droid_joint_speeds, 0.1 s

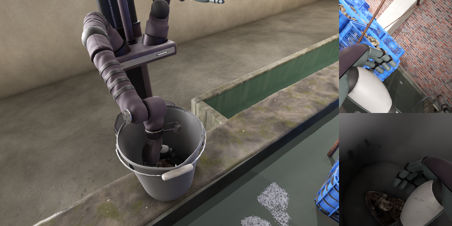R joints 12 77 4 42 133 -46 -97, 779 -226 67, 2 36 -93, 42 -85 -32, 79, tips 15 -4 139, 21 88 141, 4 92 141, -13 90 136, -28 92 121. L joints -23 -11 0 147 30 -48 43, 529 145 573, 78 -62 -8, -62 -78 -9, 114, tips 15 24 137, 21 -109 141, 4 -109 141, -13 -110 136, -28 -111 118. Torso joints 500. Camera 1179 -396 685, -69 35 -64, 52 85 -9

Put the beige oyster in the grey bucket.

[-0.06, -0.47, 0.10, 0.35, -0.07, -0.15, 0.07, 0.32, 0.000, 0.000, 0.000, 0.000, 0.000, 0.000, 0.000, 0.000, 0.000, 0.000, 0.000, 0.000, 0.000, 0.000, 0.000, 0.00, 0.00, 0.00, 0.00, 0.00, 0.00, 0.00, 0.00, 0.000, 0.000, 0.000, 0.000, 0.000, 0.000, 0.000, 0.000, 0.000, 0.000, 0.000, 0.000, 0.000, 0.000, 0.000, 0.000]
